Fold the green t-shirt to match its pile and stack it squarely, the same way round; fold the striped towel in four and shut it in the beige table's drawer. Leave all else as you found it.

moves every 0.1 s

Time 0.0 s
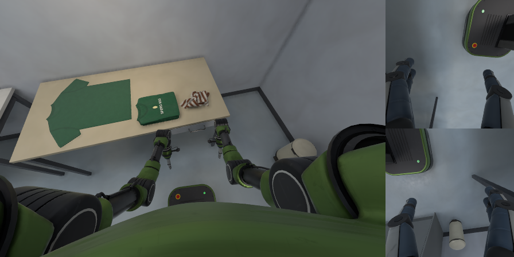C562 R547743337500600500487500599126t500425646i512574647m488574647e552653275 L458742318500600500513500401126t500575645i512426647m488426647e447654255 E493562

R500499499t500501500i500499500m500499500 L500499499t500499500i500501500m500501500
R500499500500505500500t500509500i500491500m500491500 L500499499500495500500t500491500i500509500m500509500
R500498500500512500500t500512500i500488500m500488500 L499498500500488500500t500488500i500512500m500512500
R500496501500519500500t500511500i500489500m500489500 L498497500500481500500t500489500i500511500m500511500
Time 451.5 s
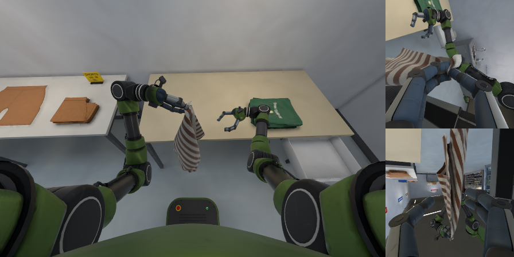C558 R546671364415529455548505413058t500462645i512537646m488537646e574641292 L493602336588547493541418460000t500505642i512493645m488495643e442648283 E500557

hold
hold
hold
hold
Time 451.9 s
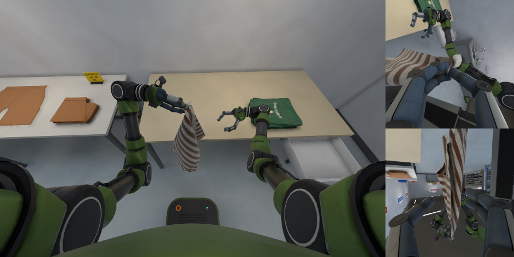C558 R546671364415529455548505413058t500462645i512537646m488537646e574641292 L493602336588547493541418460000t500505642i512493645m488495643e442648283 E500557

hold
R494501496t500501500i500499500m500499500
R488502493t500500501i500499500m500500501
R481504489t500506500i500496500m500496500
R477504487t500503500i500497500m500497500
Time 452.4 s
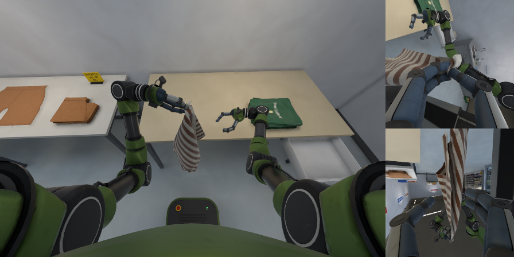C558 R543672362415529455548505413056t500463646i512536646m488537647e572643290 L493602336588547493541418460000t500505642i512493645m488495643e442648283 E500557

R473505485t500507499i500495499m500494499
R471505483t500515497i500488498m500488498
R470506482t500502500i500498500m500498500
R469506482t500508498i500493499m500493499
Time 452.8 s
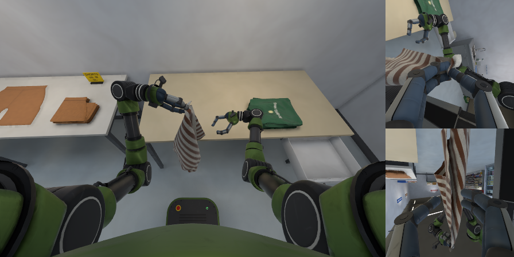C558 R534674357415529455548505413036t500474644i512528645m488528645e567647284 L493602336588547493541418460000t500505642i512493645m488495643e442648283 E500557

R469506483t500495501i500501501m500501501
R469506483t500498501i500501501m500501501
R471506484t500501501i500500501m500499501
R473505484t500501501i500498501
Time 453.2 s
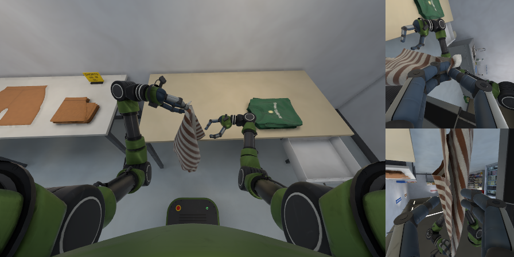C558 R524676352415529455548505413040t500472645i512529646m488528647e563651277 L493602336588547493541418460000t500505642i512493645m488495643e442648283 E500557

R477505487t500504499i500496499m500496499
R481504488t500499500i500499500m500499500
R488502492
Rt500498501
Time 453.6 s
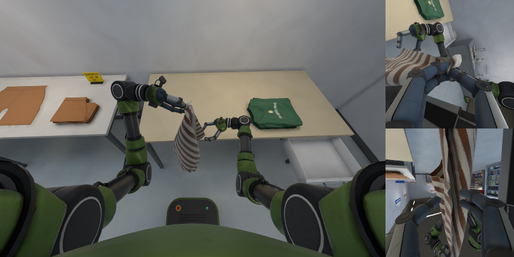C558 R518678348415529455548505413036t500473645i512526646m488526646e561653273 L493602336588547493541418460000t500505642i512493645m488495643e442648283 E500557

R498500498
Rt500503500i500496500m500496500
Rt500501500i500499500m500499500
R500499499t500508498i500494499m500494499
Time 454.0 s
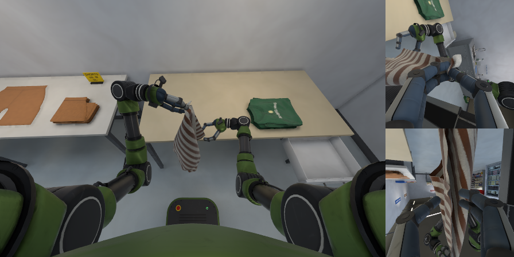C558 R517678348415529455548505413033t500474645i512525646m488524646e560653272 L493602336588547493541418460000t500505642i512493645m488495643e442648283 E500557

Rt500503500i500497500m500498500
Rt500508498i500494499m500494499
Rt500516494i500487496m500487496
Rt500502500i500498500m500498500
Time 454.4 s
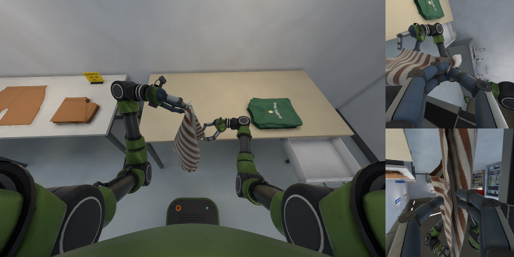C558 R517678348415529455548505413018t500483643i512518645m488518645e560653272 L493602336588547493541418460000t500505642i512493645m488495643e442648283 E500557

Rt500508498i500492498m500493498
Rt500495503i500503502m500503502
Rt500507498i500494499m500493499
Rt500497503i500501502m500501502
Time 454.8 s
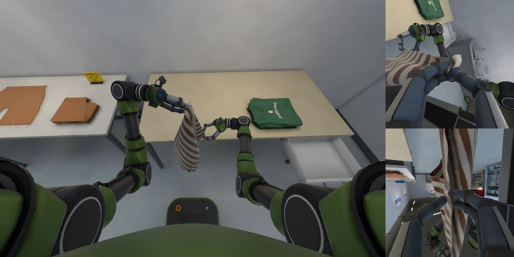C558 R517678348415529455548505413008t500488643i512513645m488513645e560653272 L493602336588547493541418460000t500505642i512493645m488495643e442648283 E500557

Rt500500503i500498502m500498502
Rt500497502i500501501m500501501
Rt500511495i500490496m500490496
Rt500503499i500497499m500497499
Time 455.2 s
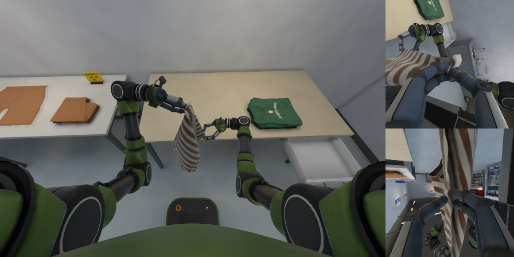C558 R517678348415529455548505413002t500490643i512510645m488510645e560653272 L493602336588547493541418460000t500505642i512493645m488495643e442648283 E500557

Rt500511496i500492497m500492497
Rt500498503i500500502m500500502
Rt500499503
Rt500494503i500499502m500499502
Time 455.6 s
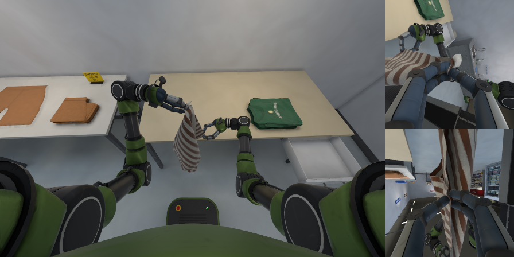C558 R517678348415529455548505413001t500491645i512509646m488509646e560653272 L493602336588547493541418460000t500505642i512493645m488495643e442648283 E500557

Ri500497501m500497501
Ri500496500m500496500
Ri500495500m500495500
Ri500495500m500495500
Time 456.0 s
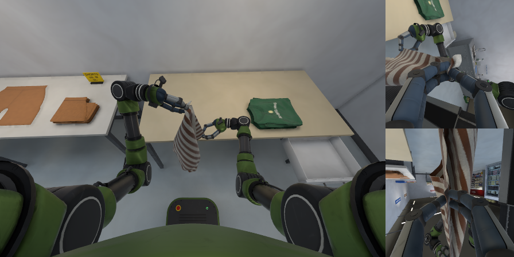C558 R517678348415529455548505413001t500487646i512504647m488505647e560653272 L493602336588547493541418460000t500505642i512493645m488495643e442648283 E500557

Ri500495500m500495500
Rt500510496i500494497m500494497
Rt500522489i500486492m500486492
Rt500532481i500478486m500478486
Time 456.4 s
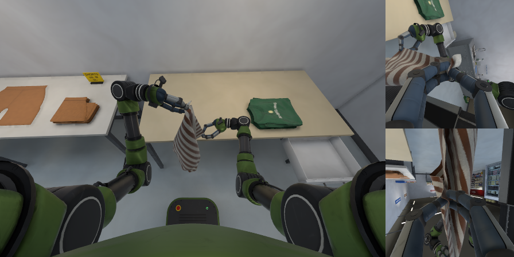C558 R517678348415529455548505413000t500488645i512502646m488503646e560653272 L493602336588547493541418460000t500505642i512493645m488495643e442648283 E500557

Rt500531481
hold
hold
hold
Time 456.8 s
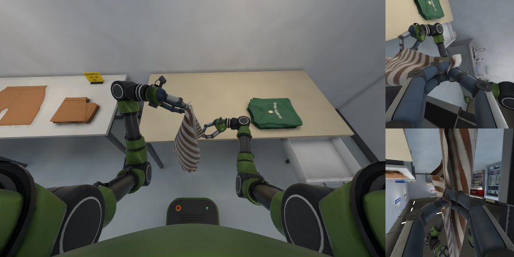C558 R517678348415529455548505413000t500490644i512500645m488503646e560653272 L493602336588547493541418460000t500505642i512493645m488495643e442648283 E500557

hold
hold
hold
hold
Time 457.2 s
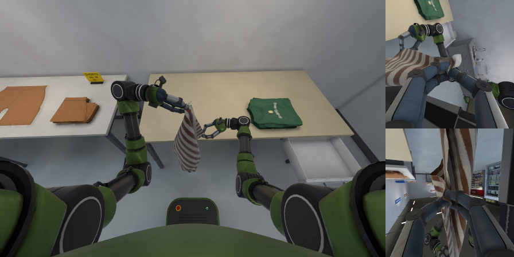C558 R517678348415529455548505413000t500490644i512500645m488503646e560653272 L493602336588547493541418460000t500505642i512493645m488495643e442648283 E500557

hold
hold
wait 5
Rt500528483
hold
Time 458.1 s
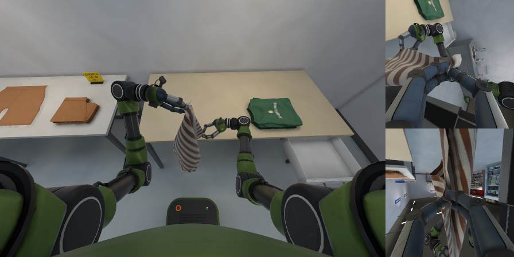C558 R517678348415529455548505413000t500490644i512500645m488503646e560653272 L493602336588547493541418460000t500505642i512493645m488495643e442648283 E500557

R501497499502501499500 L495501498500498500500
R502495498504502497500 L488504498500496500500
R504492497507503495500 L482507497500493500500
R504491496508503494500 L478509496500492500500
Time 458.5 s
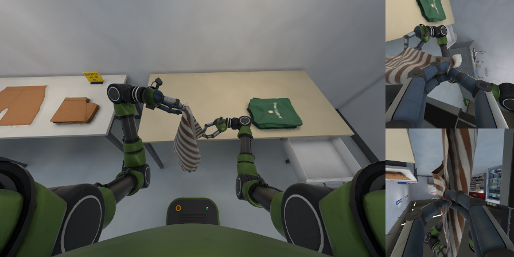C558 R518676348415534458547508412000t500490644i512500645m488503646e560653270 L489604336588547498543418463000t500505642i512493645m488495643e441649280 E500557

R505490496508503494500 L475510496500490500500
R505489497508503494500 L473512496500490500500
R506489497508503494500 L472513497500489500500
R506488497508503495500 L471515497500488500500
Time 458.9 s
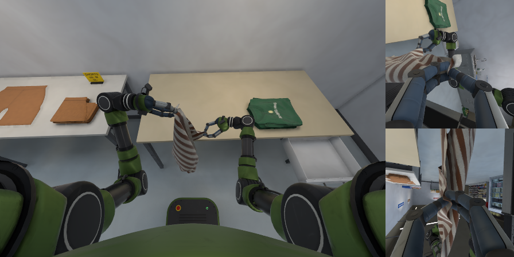C558 R520673347417543465544513411000t500490644i512500645m488503646e560655266 L480608335588547508547418468000t500505642i512493645m488495643e438652274 E500557

R507487496508503495500 L469517496500487500500
R507487496508503495500 L468520496500486500500
R507486496508503495500 L468522496500486501500
R507486496508503494500 L469525496500485501500
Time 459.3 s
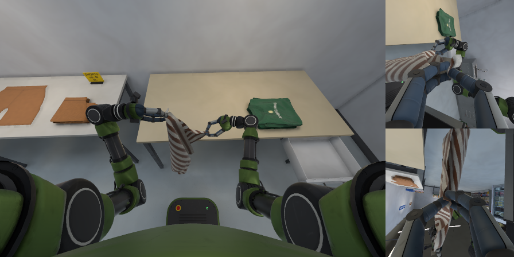C558 R522669347419551472542519411000t500490644i512500645m488503646e560656262 L470615335585547522552418476000t500505642i512493645m488495643e438655264 E500557

R506486495508503494500 L470529496500485501500
R506486496508503495500 L471533496500485500500
R506486495508503495500 L473537496500484500500
R506486495508503495500 L474540496500484500500
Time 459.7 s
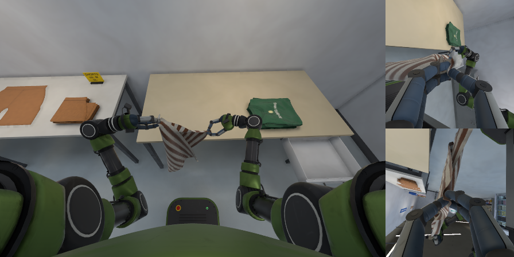C558 R524665346421558480540524412000t500491644i512500645m488503646e559656259 L460626334580547537555418485000t500505642i512493645m488495643e440657252 E500557

R505486495509503495500 L477544496500486501500
R504486496509503495500 L479547496500490501500
R503486495509504495500 L483550497
R503486496508504495500 L486552497
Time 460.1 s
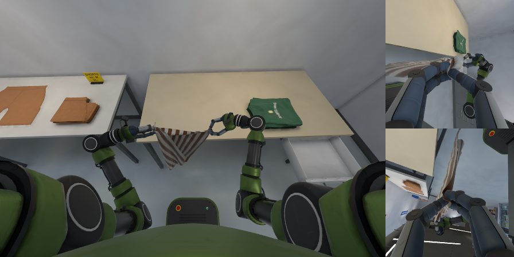C558 R526661345424565490538531413000t500491644i512500645m488503646e559657255 L453642334575547546556418491000t500505641i512493645m488495643e445658242 E500557

R502487495508504495500 L491552497500499500500
R501487495508503495500 L494552497
R500488495509503495500 L499552497
R500487495509504495500 L503551497
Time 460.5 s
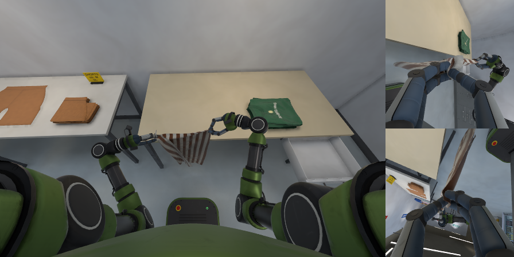C558 R526657344428569499537537415000t500491644i512500645m488503646e558657251 L451659333575547546556418492000t500505641i512493645m488495643e448658239 E500557

R499488495509504496500 L508549497
R499488495509504496500 L511547497
R499489495509504496500 L515544497
R498490495509504495500 L517543498
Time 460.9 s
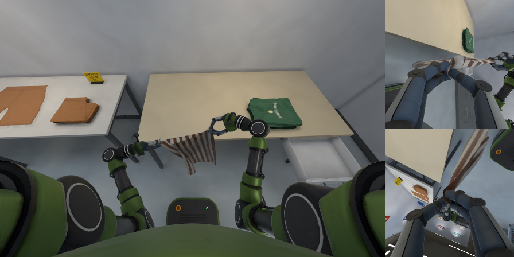C558 R526653343432572510535544417000t500491644i512499645m488503646e557658247 L455675333575547546556418492000t500505641i512493645m488495643e449658236 E500557

R498490495509504495500 L519540498
R498490495509504495500 L520538498
R498490496509504496500 L520536497
R498491496509504496500 L520534497
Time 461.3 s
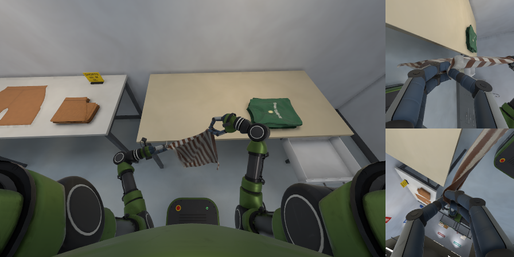C558 R525650342437575521534550420000t500491644i512499645m488503646e556658242 L461688333575547546556418492000t500505641i512493645m488495643e450658235 E500557

R498492496510504496500 L520531497
R498493496510504496500 L519529498
R497494495510504496500 L518526498
R498494496509504496500 L516523498
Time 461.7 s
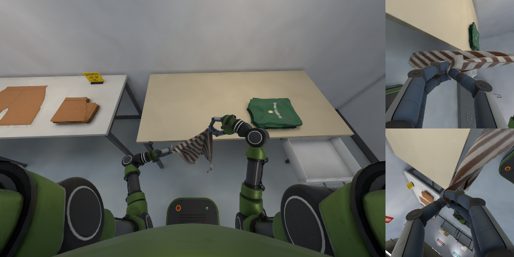C558 R525648341441575532533557425000t500491644i512499645m488503646e555658236 L468698332575547546556418492000t500505642i512493645m488495643e449657234 E500557

R499495497507503497500 L511516498
Lt500479487
L502503499
hold
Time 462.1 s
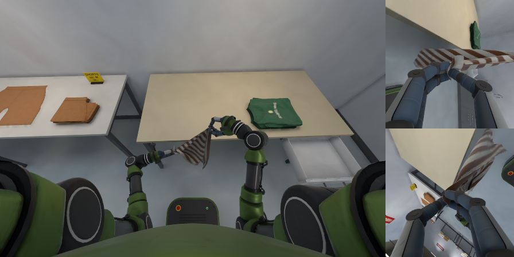C558 R524647341444574536532560427000t500491644i512499644m488503646e555657233 L470701332575547546556418492000t500505642i512493645m488495643e449658234 E500557

hold
hold
R500499498 L500499499
hold
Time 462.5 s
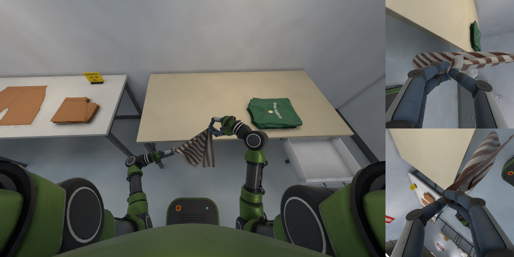C558 R524647341444574536532560427000t500491644i512499644m488503646e555657233 L470701332575547546557418492000t500505642i512493645m488495643e449658234 E500557

hold
hold
hold
hold
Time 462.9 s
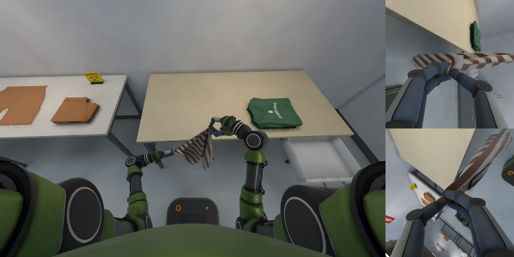C558 R524647341444574536532560427000t500491644i512499644m488503646e555657232 L470701332575547546557418492000t500505642i512493645m488495643e449658234 E500557

hold
hold
hold
hold
